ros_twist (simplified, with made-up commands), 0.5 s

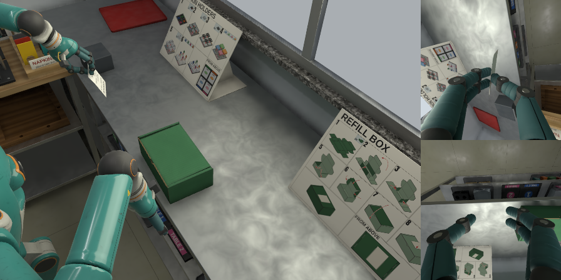R 418 -317 177, 24 0 -97, -1 100 0, 53, tips 0 -36 146, 12 34 147, -12 34 147. L 477 296 225, 50 -1 -87, -81 34 -47, 0, tips 0 7 145, 12 -6 146, -12 -7 146. Base. Camera 272 -795 948, 37 59 -72, 84 -54 0

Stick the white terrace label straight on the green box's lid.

right_twist: {linear: {x: 0.000, y: 0.000, z: 0.000}, angular: {x: 0.00, y: 0.00, z: 0.00}}
right_gripper: {position: 0.053}
right_thumb: {thumb_x: 0.000, thumb_y: 0.000, thumb_z: 0.000}
right_index: {index_x: 0.000, index_y: 0.000, index_z: 0.000}
right_middle: {middle_x: 0.000, middle_y: 0.000, middle_z: 0.000}
left_twist: {linear: {x: 0.000, y: 0.000, z: 0.000}, angular: {x: 0.00, y: 0.00, z: 0.00}}
left_gripper: {position: 0.000}
left_thumb: {thumb_x: 0.000, thumb_y: 0.000, thumb_z: 0.000}
left_index: {index_x: 0.000, index_y: 0.000, index_z: 0.000}
left_middle: {middle_x: 0.000, middle_y: 0.000, middle_z: 0.000}
cmd_vel: {linear: {x: 0.020, y: -0.087}, angular: {z: 0.000}}
